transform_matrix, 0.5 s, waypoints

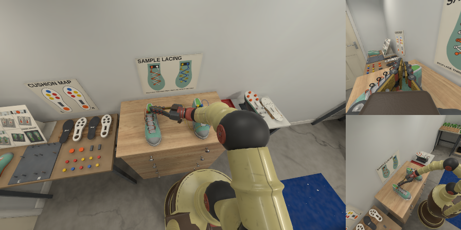R 550 228 1100, 42 89 -15, 90 -43 -4, 4. Camera 43 187 1731, 57 -9 -82, -16 -99 1
matrix: 0.095 0.901 0.422 0.550 0.116 -0.432 0.895 0.228 0.989 -0.036 -0.146 1.100; gripper: 0.004

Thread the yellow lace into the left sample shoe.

matrix: 0.117 0.901 0.419 0.546 0.125 -0.431 0.894 0.217 0.985 -0.052 -0.163 1.103; gripper: 0.018
